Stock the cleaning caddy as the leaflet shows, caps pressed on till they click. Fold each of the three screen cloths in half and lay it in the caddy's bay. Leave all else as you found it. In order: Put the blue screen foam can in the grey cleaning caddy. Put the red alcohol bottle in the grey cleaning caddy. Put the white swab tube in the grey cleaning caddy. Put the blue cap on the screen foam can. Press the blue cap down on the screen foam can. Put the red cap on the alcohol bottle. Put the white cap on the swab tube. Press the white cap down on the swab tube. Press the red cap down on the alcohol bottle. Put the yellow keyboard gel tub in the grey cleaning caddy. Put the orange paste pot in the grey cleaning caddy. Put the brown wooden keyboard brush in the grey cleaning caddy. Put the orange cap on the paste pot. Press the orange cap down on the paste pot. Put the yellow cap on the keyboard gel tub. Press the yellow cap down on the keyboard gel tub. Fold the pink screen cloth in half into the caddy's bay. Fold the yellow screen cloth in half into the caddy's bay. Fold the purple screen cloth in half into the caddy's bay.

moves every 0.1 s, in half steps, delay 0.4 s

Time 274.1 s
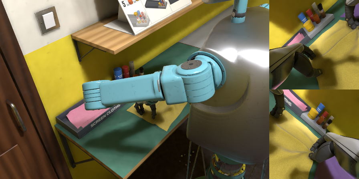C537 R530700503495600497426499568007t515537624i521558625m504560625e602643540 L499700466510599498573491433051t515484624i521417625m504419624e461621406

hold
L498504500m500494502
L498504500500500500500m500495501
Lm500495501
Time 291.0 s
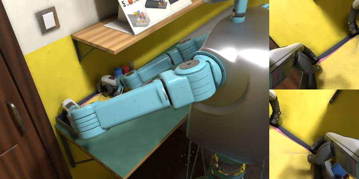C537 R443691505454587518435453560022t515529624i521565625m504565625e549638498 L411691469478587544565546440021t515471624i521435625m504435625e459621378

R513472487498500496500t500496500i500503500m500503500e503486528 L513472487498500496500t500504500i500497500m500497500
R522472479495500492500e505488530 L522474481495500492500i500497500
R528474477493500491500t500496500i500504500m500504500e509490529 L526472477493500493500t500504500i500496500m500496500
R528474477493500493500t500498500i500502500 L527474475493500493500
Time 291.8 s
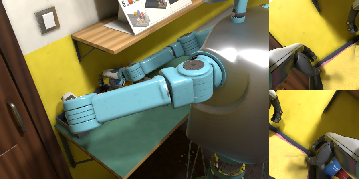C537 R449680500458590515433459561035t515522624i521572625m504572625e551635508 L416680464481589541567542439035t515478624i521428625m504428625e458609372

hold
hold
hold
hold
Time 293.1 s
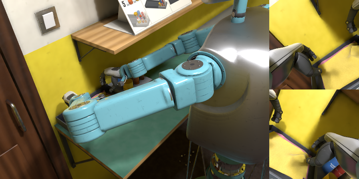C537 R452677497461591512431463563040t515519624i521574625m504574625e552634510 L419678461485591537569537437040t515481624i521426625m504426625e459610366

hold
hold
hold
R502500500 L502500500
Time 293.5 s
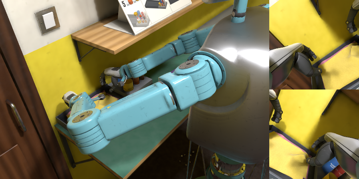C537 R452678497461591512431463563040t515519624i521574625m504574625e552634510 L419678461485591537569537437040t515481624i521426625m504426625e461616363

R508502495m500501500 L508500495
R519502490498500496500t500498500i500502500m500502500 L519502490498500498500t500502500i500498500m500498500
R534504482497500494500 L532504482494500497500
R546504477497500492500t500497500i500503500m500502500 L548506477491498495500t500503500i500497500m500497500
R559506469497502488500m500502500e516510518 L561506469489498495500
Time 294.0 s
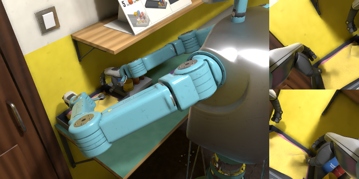C537 R452677497461591512431463563040t515519624i521574625m504574625e552634510 L419678461485591538568537437040t515481624i521426625m504426625e462618362

R569506464495502487500t500497500i500502500m500502500e518510518 L571508466489500493500t500503500i500498500m500498500
R573510470495502487500i500502500m500502500e522512520 L573510470489500493500i500498500m500498500
R576512482495502489500m500502500e529514523 L576510480489498493500t500503500i500498500m501498500
R578516496495502489500 L578514496489498493500i500498500m501498500
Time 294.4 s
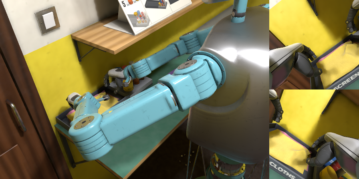C537 R458678494464593511430466563043t515518624i521576625m504576625e554636513 L425678458486593534570534436043t515482624i521424625m504424625e463617359

R579516507495500489500 L579516507489500493500t500502500i500498500m500498500
R580518517495500489500 L581518519489500493500
R581520523495500489500 L583518525489500495500t500502500i500498500m500498500
R581522527497500488500e553506543 L583520527489500495500
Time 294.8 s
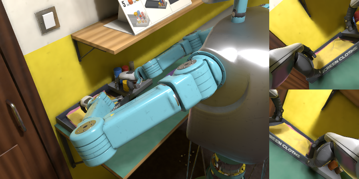C537 R474680487473596507429474565048t515515624i521578625m504579625e559638517 L441680451490596527571526435049t515485624i521421625m504421625e465616353

R581520527497500488500e555502542 L584520529491500495500t500502500i500498500m500498500
R581518527495502490500e559502540 L584520529491500493500
R582518529495502490500e564502537 L582518529491500495500t500502500e495536567
R580518533497500490500e568496537 L580516533491500495500i500499500m500499500
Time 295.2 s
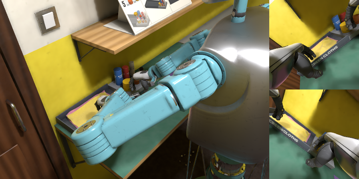C537 R491684490480598504427482566049t514515624i521579625m504579625e570642525 L458684454494598519573518434052t515487624i521419625m504419625e464621359

R577516540497500492500e572492536 L577514540494500497500
R571512547497500494500e576486536 L573512546496500496500
R568510553497500494500e580480535 L570510553496500498500
R567508557e584472531 L569508557496500498500
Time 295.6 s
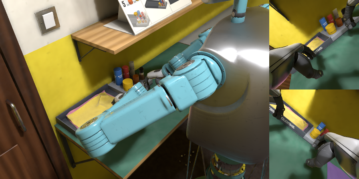C537 R508688496486599501427489567049t514515624i521579625m504579625e582642533 L476688460498599513573510433056t515489624i521418625m504417625e463629371

R567508559e588466529 L567506559
R567506559500500498500 L567504561498500498500
R567506559500500496500 L567506561
R565506561 L567506561498500498500e545520582
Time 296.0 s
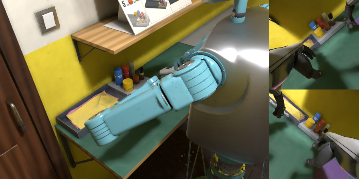C537 R524690505491600499426494567049t514515624i521579625m504579625e599640541 L491690469500600509574506433057t515490624i521417625m504417625e465638389

R565506559498500498500 L565506559e549514577
R563506558498500498500 L563504558e550512571
R561506558 L562506556e551512565
R556506556500500498500 L558506554500500498500
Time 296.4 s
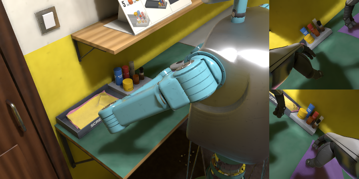C537 R538692517493600499426496567049t514515624i521579625m504579625e618632546 L505692481501600507574504433057t515490624i521417625m504417625e473645407

R554506554 L554506554
R552506551500502498500 L550504553
R550506551 L550504551500500500500
R548504551 L550506549e551494547
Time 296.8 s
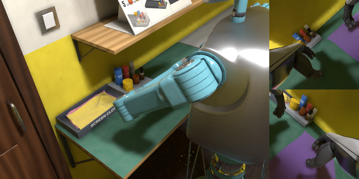C537 R552693530494600498426497567049t515515624i521579625m504579625e635622546 L519693494501600506574503433057t515490624i521417625m504417625e484647423

R548506551 L548506549
R545506545 L543504546
R538504538 L538502538
R527502527 L527502527
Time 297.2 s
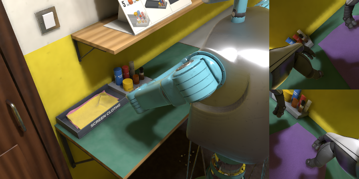C537 R563694540495600497426498568049t515515624i521579625m504579625e647614543 L530694505502600505574502433057t515490624i521417625m504417625e495648433

R516502518 L516502516
L507502507
R502500502 L502500504
hold
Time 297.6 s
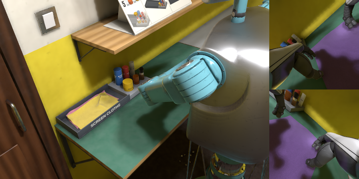C537 R572695550495600497426498568049t515515624i521579625m504579625e654608539 L540695514502600505574502433057t515490624i521417625m504417625e506647441

R500500500
hold
R500502500 L500502500
R500504500 L500504500
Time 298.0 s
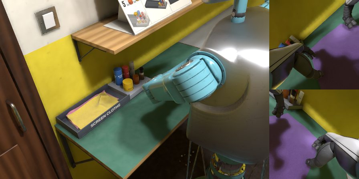C537 R575696552495600498426498568049t515515624i521579625m504579625e656607538 L542696516502600505574502433057t515490624i521417625m504417625e509647443

R500508502 L500508502
R500512504 L500512502
R500514504 L502514502500502502500
R500514502 L502514502502500502500
R500514500 L502512502502500502500e510510495
R500512500 L500510502e511514491
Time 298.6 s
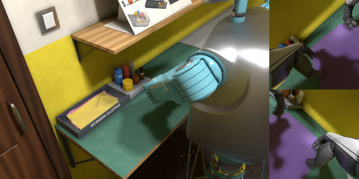C537 R575696552495600498426498568049t515515624i521579625m504579625e655607539 L542696517502600506574502433057t515490624i521417625m504417625e509647443

R500508500 L500508500
R500506502 L500506500
Rt501499500 L500506500
R502504500 L500504500
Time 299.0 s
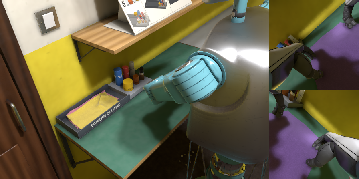C537 R575699553495600498426498568049t515515624i521579625m504579625e654609539 L542699517501600507574504433057t515490624i521417625m504417625e511648442

hold
hold
Rt501503500i500498500m500499500 L498504500t501497500i500502500m500501500
Rt501510499i499494499m500497499 L496504502t501492500i500505500m500502500
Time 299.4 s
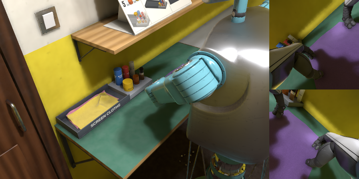C537 R575700553495600497426498568049t515515624i521579625m504579625e654609539 L542700517501600507574504432058t515490624i521417625m504417625e512649442

Rt501518498i499489499m500494499 Lt500498500i500501500m500501500
Rt502525495i499485497m500491498 L494504505t501491500i500504500m500502500
R498504502500500500500t502523495i500487498m500492499 L492504505t500499500i500502500m500502500
Rt501517496i500489498m500491499 L492504505t501496500i500502500m500501500
Rm500492499 L492504505t501488499i500505499m500503499
Ri500495499m500492499 Lt500498500i500504500m500505500
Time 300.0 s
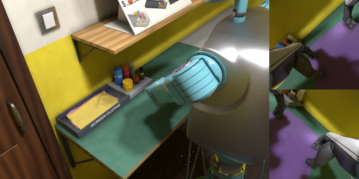C537 R575700553495600497426498568042t515519624i521573625m504577625e654609539 L542700517501600506574503432055t515489624i521420625m504418625e512649442

Rt500501501i500498500m500494500 L494504505t500499500
Rt500498501 L492504505i500503501m500504501
Rt499498502i500499501 Lm500505500
Rt499499501m501496500 L494504503t501490500i500503500m500501500
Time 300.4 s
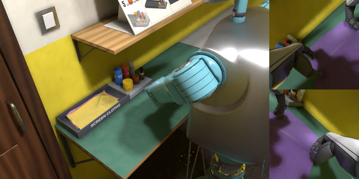C537 R575701553495600497426498568006t517543619i521559622m504568624e654610539 L541700518501600506574503432054t515490624i521423625m504420625e512649442

Ri500499501 L494504503502500502500t501480498i500508498m500504498
Rt500503499i500496499m500495499 L492504503t502470496i500514497m500506498
Rt500507498i500494498m500494499 L492504505t502472495i500513497m500507498
Lt501480496i499511498m500508499
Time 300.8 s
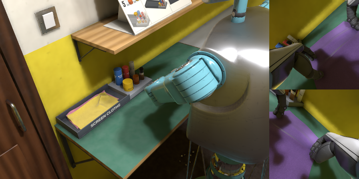C537 R575701553495600497426498568004t517542620i521558623m504564624e654609539 L541700519501600506574503432050t515491624i521427625m504425625e511649442

Rt500506499 L500500502500500502500t499508503i500492503m500500502
Rt500504499i500496499 Lt499507503i500495502m500498501
Rt501511496i499492497m500494498 Lt498513504i501490503m500497502
Ri499491497m500493497 Lt499509502m500498501
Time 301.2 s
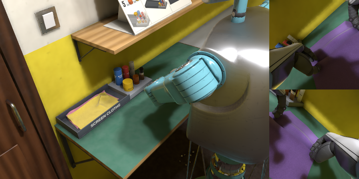C537 R574700553495600498426498568003t516541621i521557623m504562624e654609539 L539701519501600507574504432016t516467622i521439623m504432624e511649442

Rt501514494i499490496m500492497 Lt499510502
Ri500489496 Lt499510502
Lt499509501
R500500500 L500500500t499509501
